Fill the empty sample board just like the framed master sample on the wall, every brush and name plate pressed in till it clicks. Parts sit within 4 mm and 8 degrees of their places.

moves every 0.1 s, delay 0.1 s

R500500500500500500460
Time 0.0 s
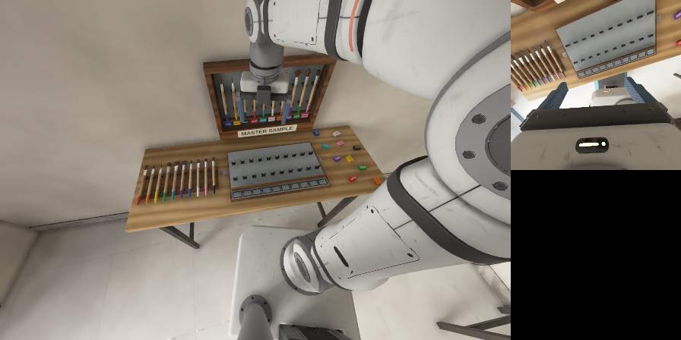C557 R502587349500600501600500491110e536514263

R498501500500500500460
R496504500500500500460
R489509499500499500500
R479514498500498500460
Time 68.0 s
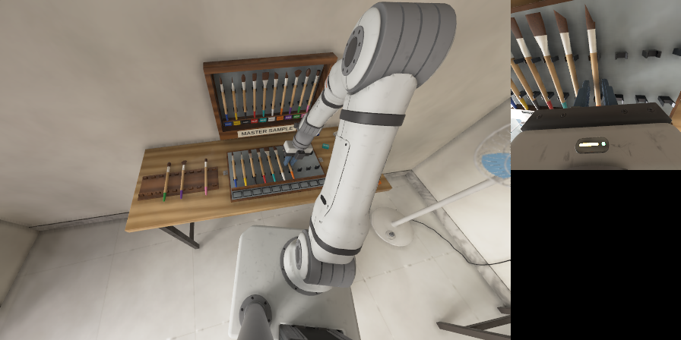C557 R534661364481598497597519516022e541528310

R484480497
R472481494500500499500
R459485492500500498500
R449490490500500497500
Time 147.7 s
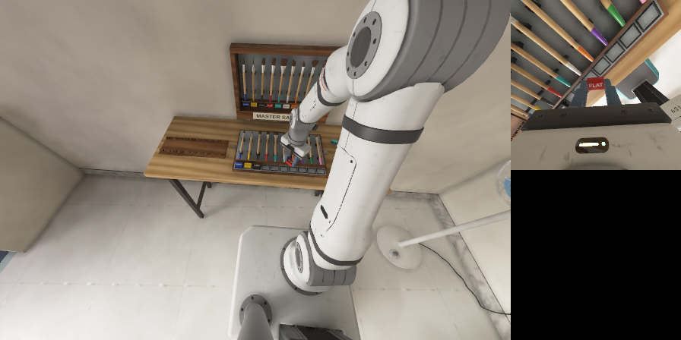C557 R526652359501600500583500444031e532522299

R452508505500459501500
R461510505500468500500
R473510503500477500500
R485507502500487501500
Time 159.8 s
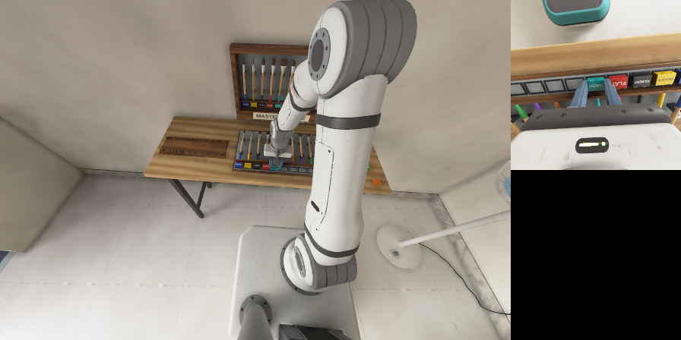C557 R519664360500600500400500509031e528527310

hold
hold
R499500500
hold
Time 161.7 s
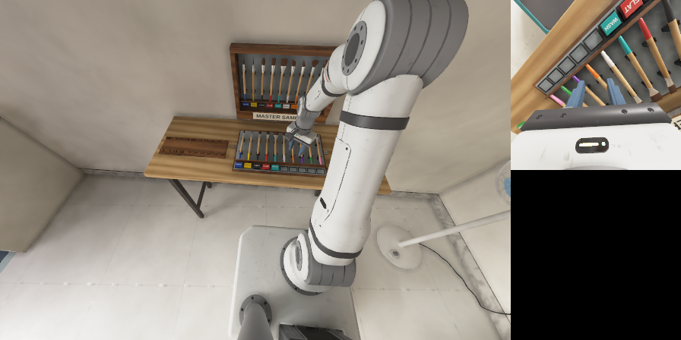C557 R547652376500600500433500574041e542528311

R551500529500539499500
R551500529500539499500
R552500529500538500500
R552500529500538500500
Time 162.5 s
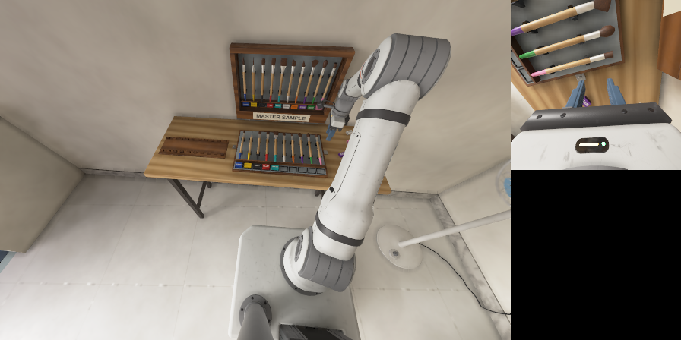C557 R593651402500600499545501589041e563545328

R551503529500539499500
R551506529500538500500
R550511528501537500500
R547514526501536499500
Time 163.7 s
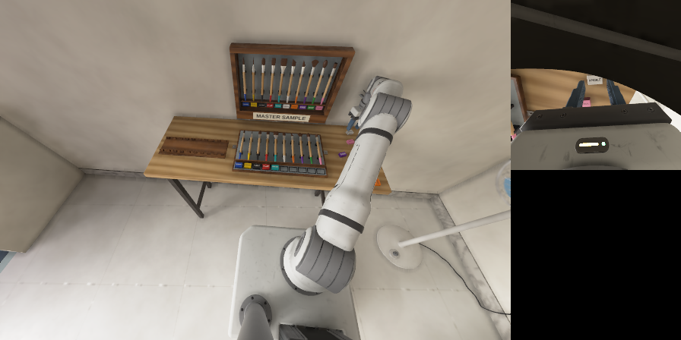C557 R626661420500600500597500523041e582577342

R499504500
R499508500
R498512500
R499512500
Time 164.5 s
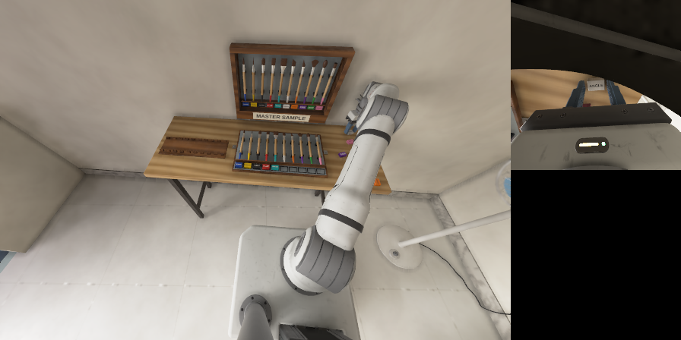C557 R625667420500600500597500523041e583580343

hold
R500499500500500500460
hold
hold
hold
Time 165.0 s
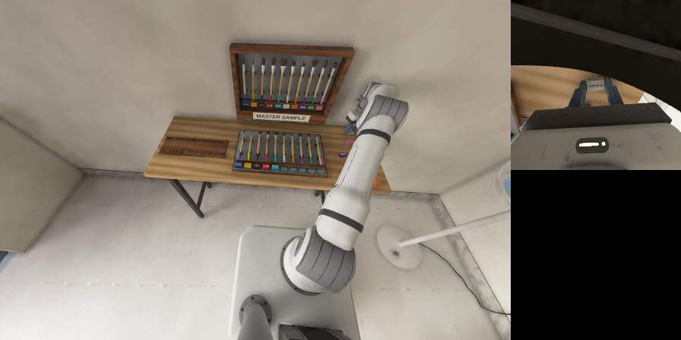C557 R625667420500600500597500523032e583580343

hold
hold
R500495500
R500489500
R499481499
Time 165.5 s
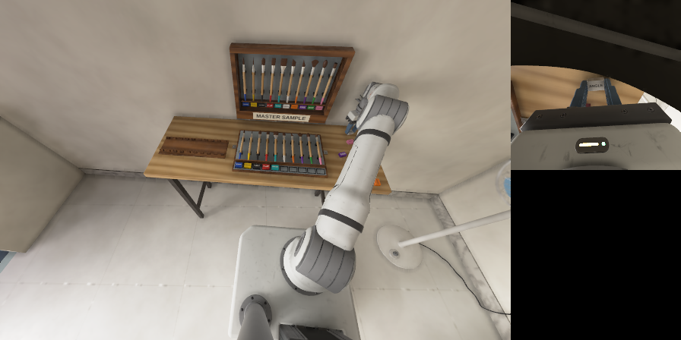C557 R625665420500600500597500523031e582579342

R496477497
R487474492500501500500
R477475485500502501500
R466479478500504500500
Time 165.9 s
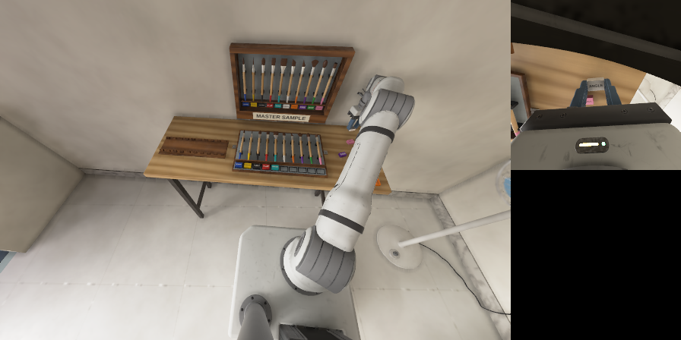C557 R622657418500600500598499522031e579568339

R459485473499504500500
R454492471499504500500
R454497470500505501500
R454500470500505501500
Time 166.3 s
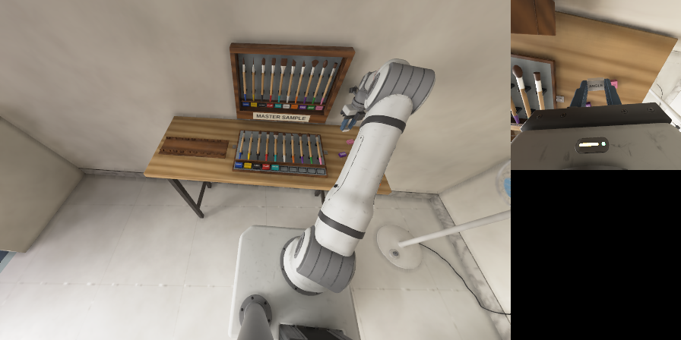C557 R605652407501600500599499516031e568550330

R454499470499504500500
R454499470499504500500
R454499470499505500500
R454500470500505501500
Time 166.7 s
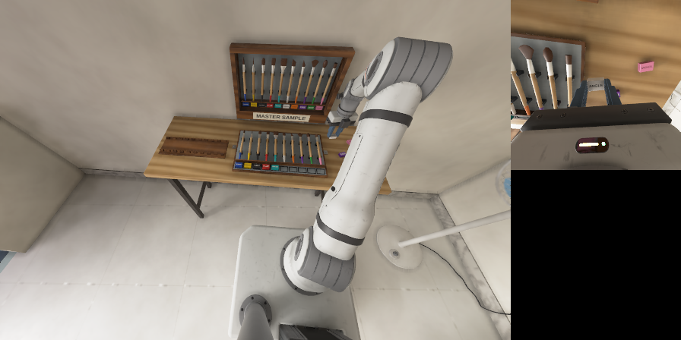C557 R586652395501600500600499509031e558538322

R454500471500504501500
R454500470499504501500
R454499470499505500500
R454499470500505500500
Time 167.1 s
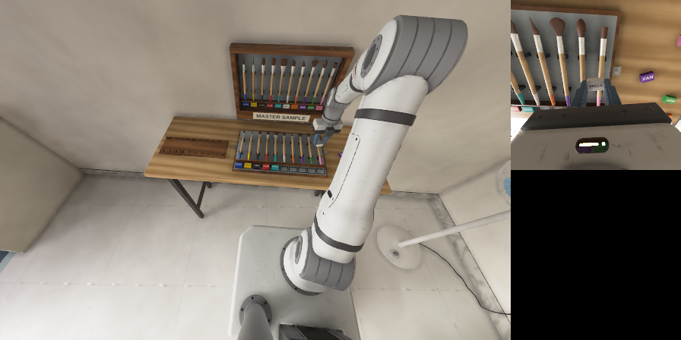C557 R566652383500600500600500503031e549530314

R455500470500504500500
R455502470499504501500
R455503471499504501500
R456505472500505500500
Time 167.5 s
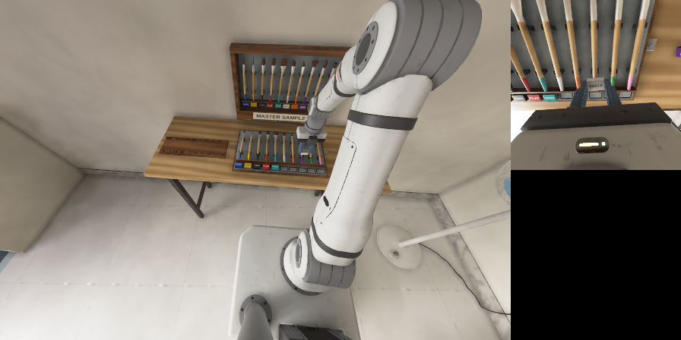C557 R547652370500600500600500496031e540525306

R458507473500504500500
R467509478500503501500
R477509485500502501500
R488507493
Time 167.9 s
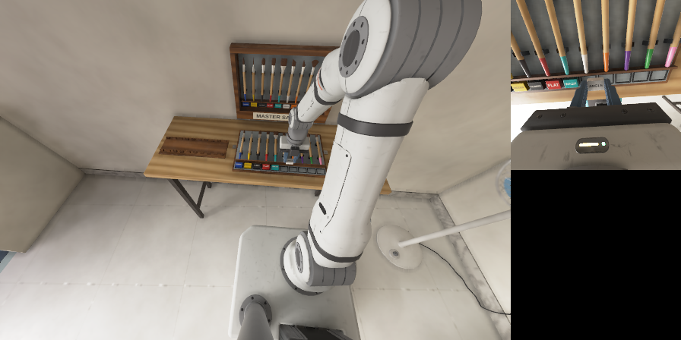C557 R531656360500600500600500491031e534523303

R495505498
hold
hold
hold
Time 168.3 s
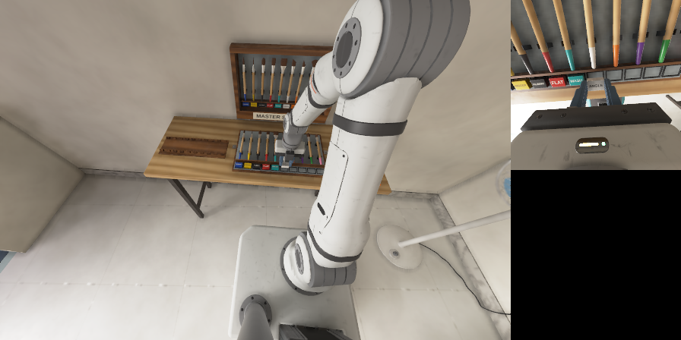C557 R530657359500600500600500491031e534524303

R500505500
R500510500500501500500
R500513500
R500512500
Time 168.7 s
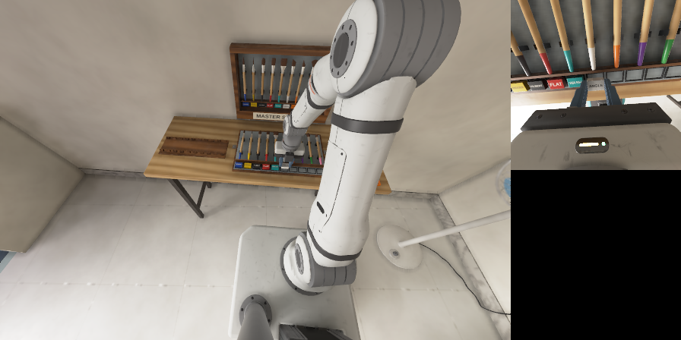C557 R530661359500600500599500490031e534525306

R500509500
R500506500
R500503500
R499502500
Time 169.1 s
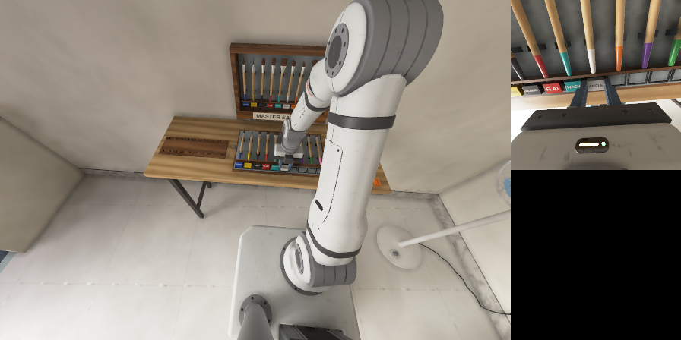C557 R529664359500600500599500490031e533527309

R500501500
hold
hold
R500500500500500500510
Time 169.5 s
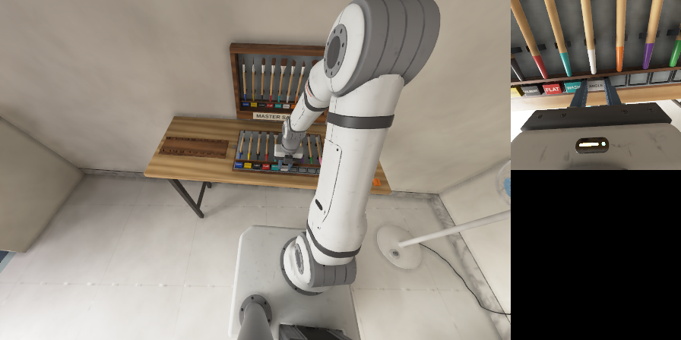C557 R529664359500600500599500490031e533527309

R500500500500500500503
hold
hold
hold
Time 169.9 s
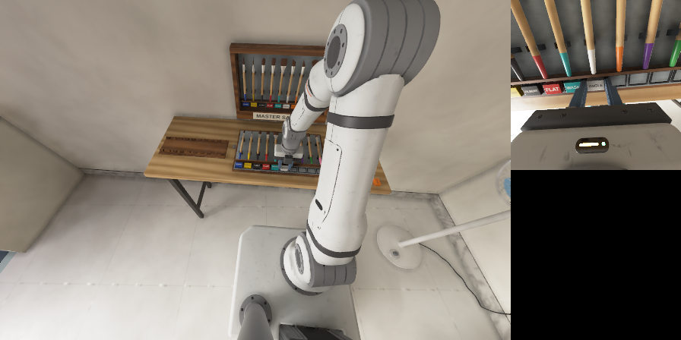C557 R530664359500600500599500490034e533527309

hold
hold
R500496500
R500492500
R501486499
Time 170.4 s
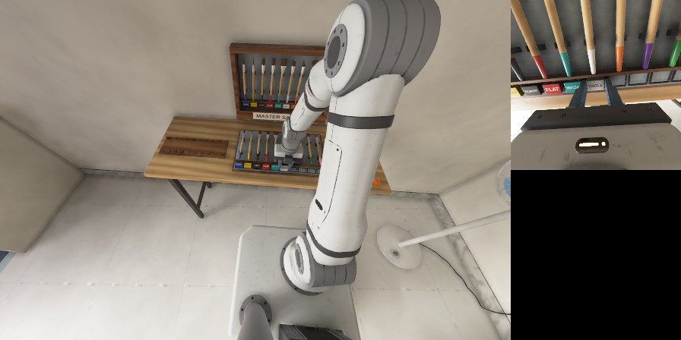C557 R529662359500600500599500490034e533526308

R504482499500502500507
R515480497500507500500
R527481496500512500500
R539484493500517500500
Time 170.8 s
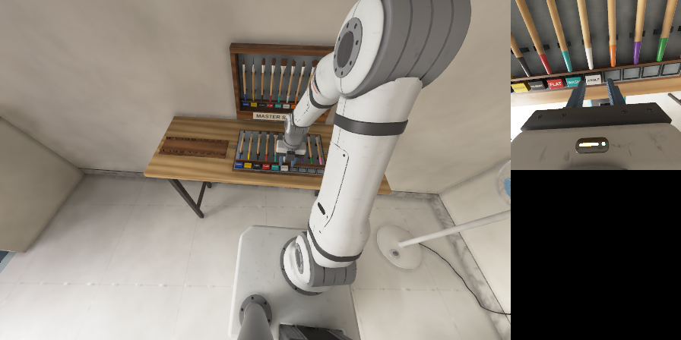C557 R535655358500600500598500481041e536523301

R548489492499521500500
R553494491499524500500
R554498491500525499500
R554500490500524499500
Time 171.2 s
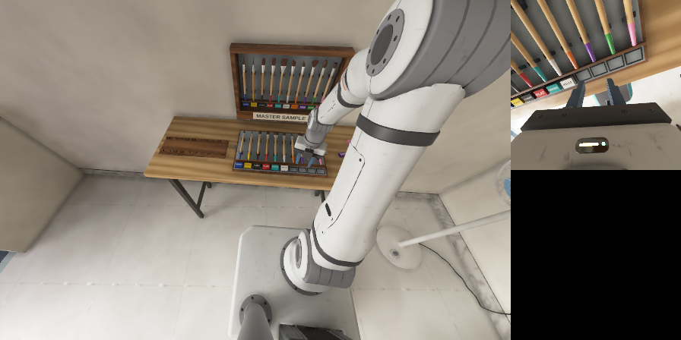C557 R554652355499600500589501454041e544521296

R554500491500524499500
R555500491500524499500
R554500491500524499500
R554500491499524499500
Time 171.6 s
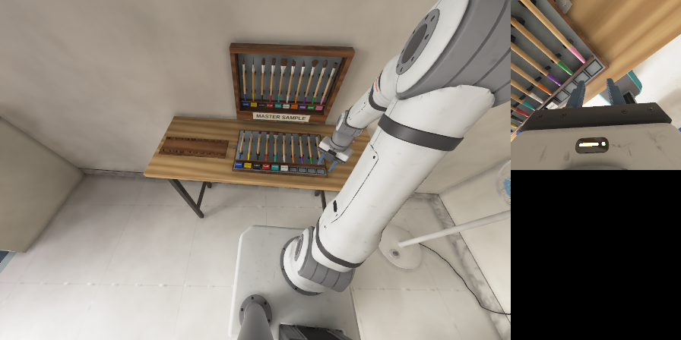C557 R576651351500600500568500427041e553522295

R555501491499525499500
R555501491500525499500
R555501491500524499500
R555503491500524499500
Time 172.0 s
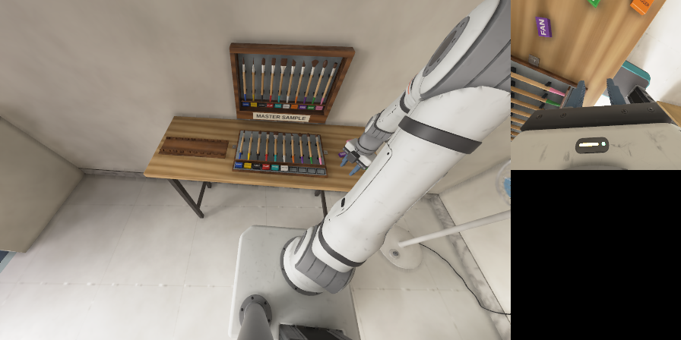C557 R599652347500600500539500408041e563525296

R555506492500524500500
R553510491500524500500
R550514492499522499500
R539516493499517499500
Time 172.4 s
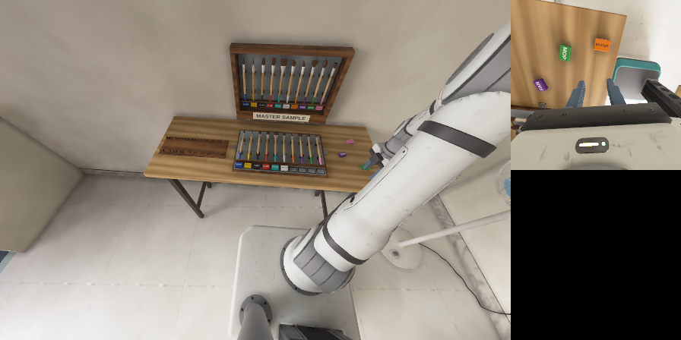C557 R621655343499600500505500400041e576530298

R528516496500512499500
R515512498500507499500
R506508499
R501504500
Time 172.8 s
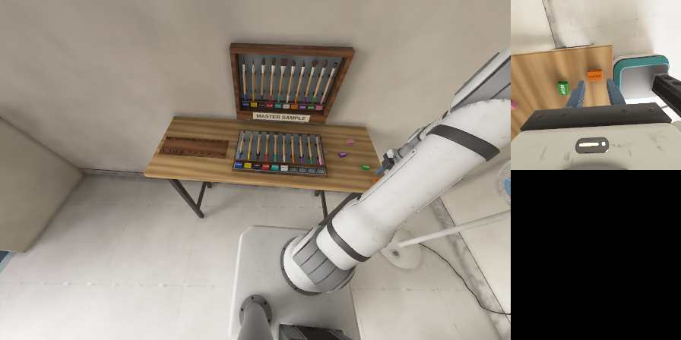C557 R631660342500600499490499401041e582535300

hold
hold
hold
R501503501
R502507501
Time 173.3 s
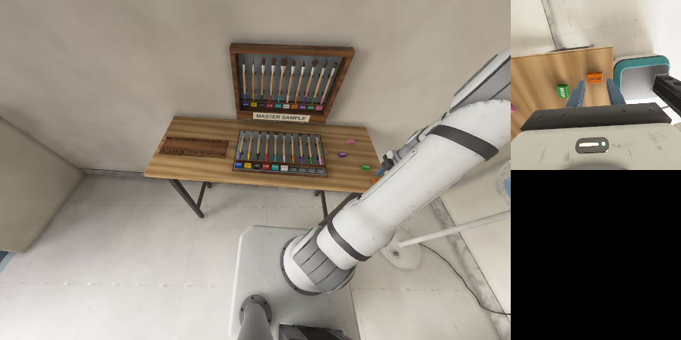C557 R631661342500600500490500401041e583535300

R502512501501501500500
R501513500
R500511500
R500507500
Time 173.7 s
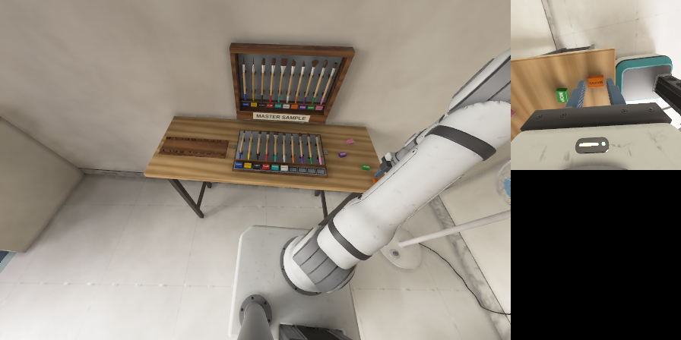C557 R632666342500600500489500401041e585537302

R500503500
hold
hold
R500500500500500500460
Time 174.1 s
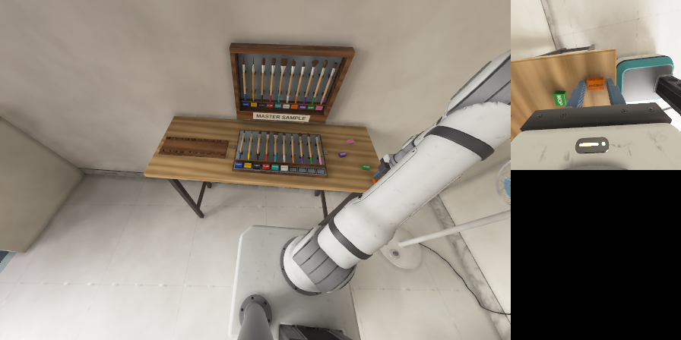C557 R632667342500600500489500401041e586538302

hold
hold
hold
hold
hold
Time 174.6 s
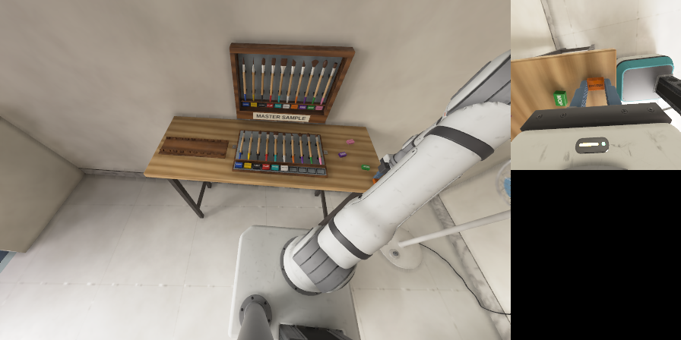C557 R632667342500600500489500401031e586538302

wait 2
R500495500
R500489500
R499482500500499500500
R495477501500497500500
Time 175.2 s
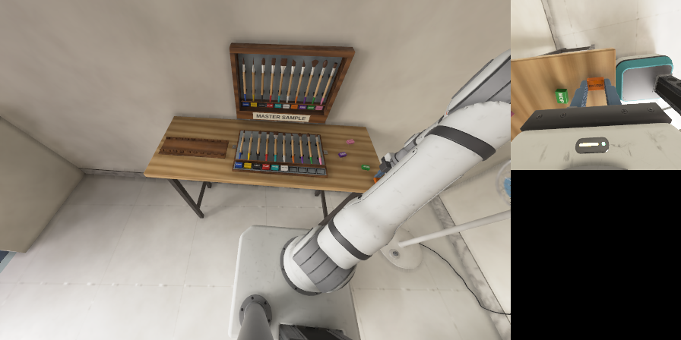C557 R631662342500600500490500401031e584536301

R485474503500492500500
R473475505500487500500
R460480507499481500500
R450486508499476501500
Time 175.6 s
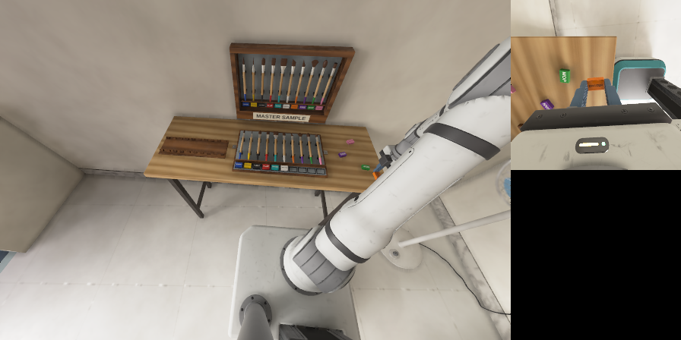C557 R621653344501600500507500400031e574529297

R445493509500473501500
R445497509500472501500
R446500510500473501500
R445500510500473501500
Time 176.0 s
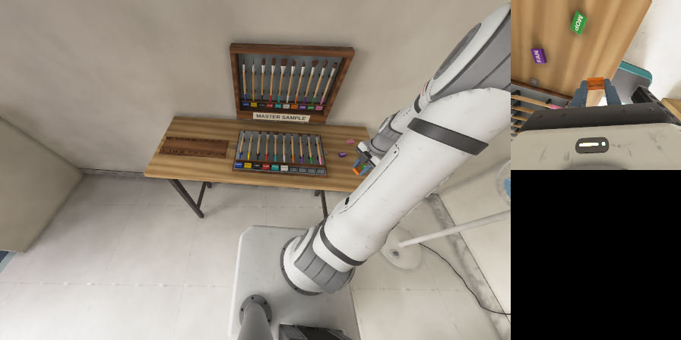C557 R599652348500600500545499411031e562525296

R445500509501473501500
R445500509501472500500
R445500509500473500500
R445500510500473501500
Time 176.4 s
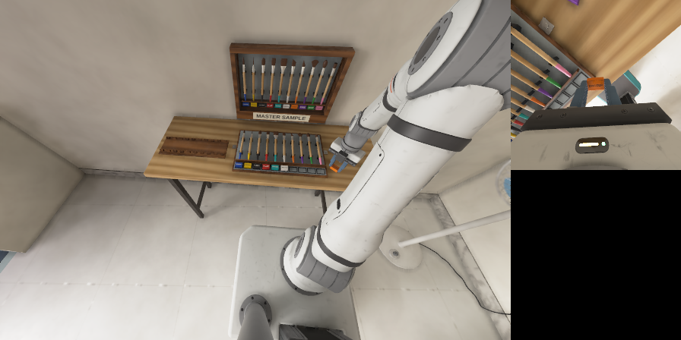C557 R573652352501600500579499438031e552522296

R445502510500473501500
R446504510500473501500
R447506510500473501500
R450508509500475501500
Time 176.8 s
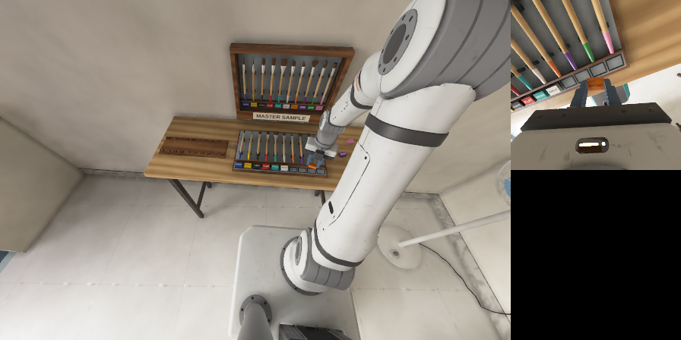C557 R553653356501600500595499469031e543522298

R460509507500480501500
R472509505500486501500
R485507503500493501500
R494505502500497500500
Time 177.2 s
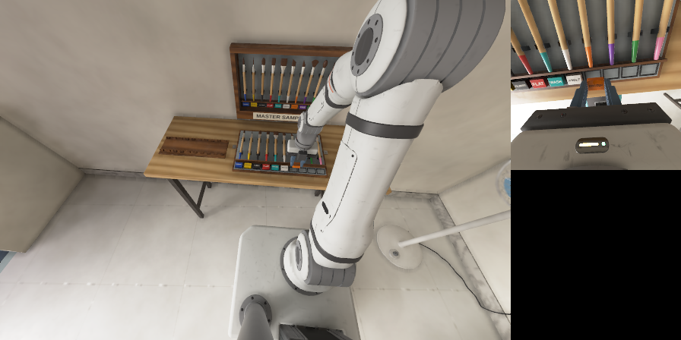C557 R540657358500600500600500490031e538523302

hold
hold
hold
R501505500
R501511499
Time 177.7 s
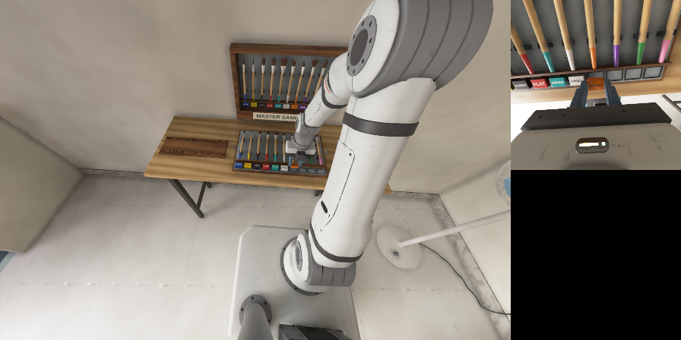C557 R540657358500600500600500491031e538524304

R501513499
R500511500
R500508500
R500506500
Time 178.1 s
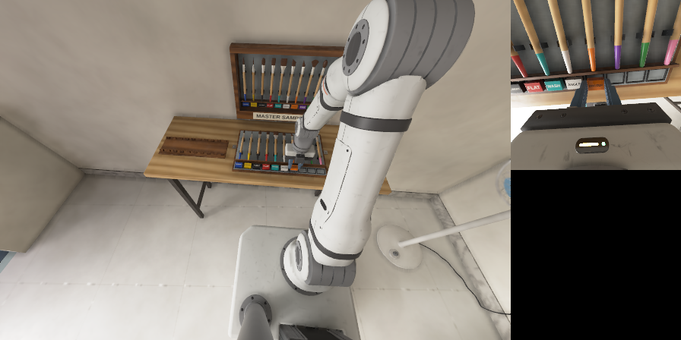C557 R540662358500600500600500491031e538526308

R500504500
R499503500
hold
hold
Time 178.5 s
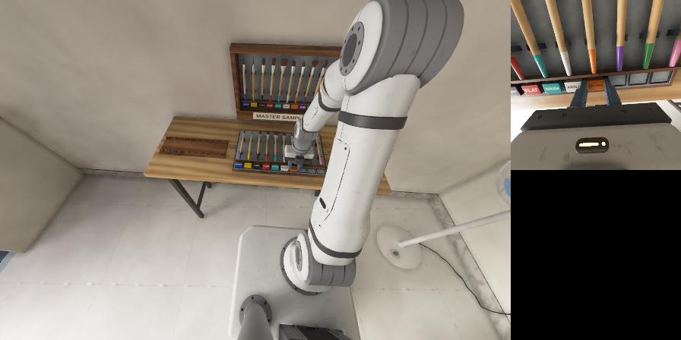C557 R540664358500600500600500491031e538527309

hold
R500500500500501500510
R500500500500501500503
hold
hold
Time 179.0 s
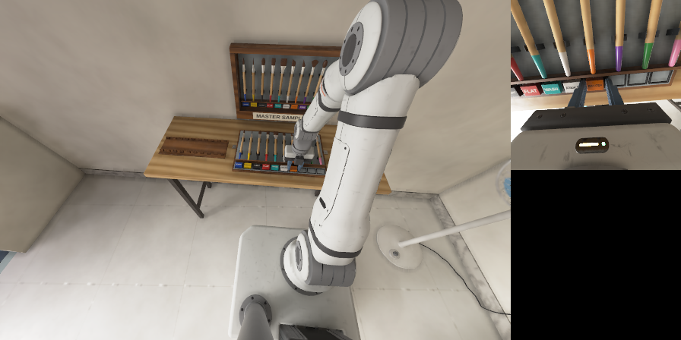C557 R540664358501600500599499490040e538527309

hold
hold
hold
hold
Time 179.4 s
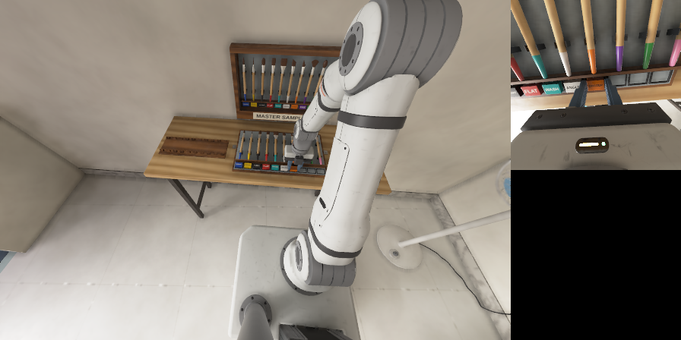C557 R540664358501600500600499490034e538527309

R500496500
R500492500
R501486500
R505482501500499500507
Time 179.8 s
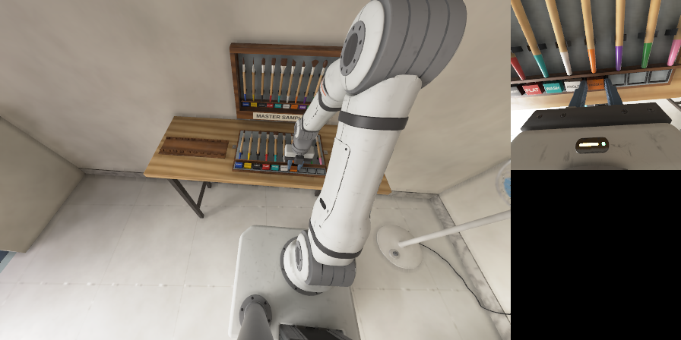C557 R540661358500600500600500490034e538525306

R514479505500497500500
R525481509500495501500
R538485514500494501500
R547489517500493500500
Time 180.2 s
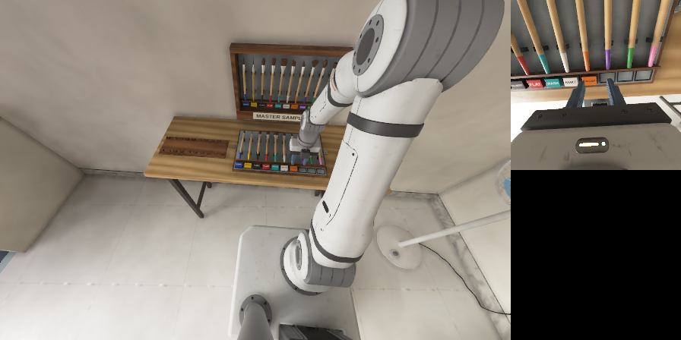C557 R548654361500600500600500495041e542523302

R551495518500492499500
R551498519501491499500
R552500519501491500500
R552501519500491500500
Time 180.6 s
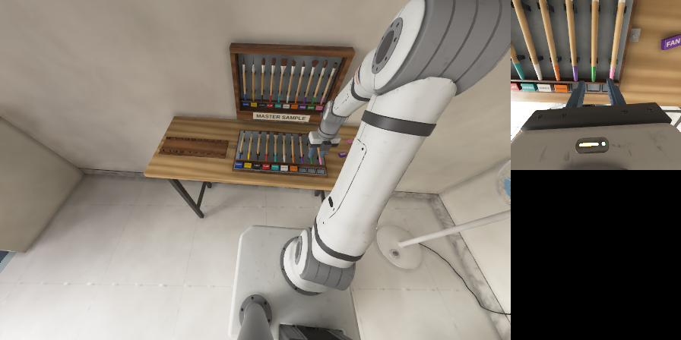C557 R571652369499600500600501508041e552527307

R552504519500491499500
R551506519500491499500
R550510518500492500500
R548514517500493500500
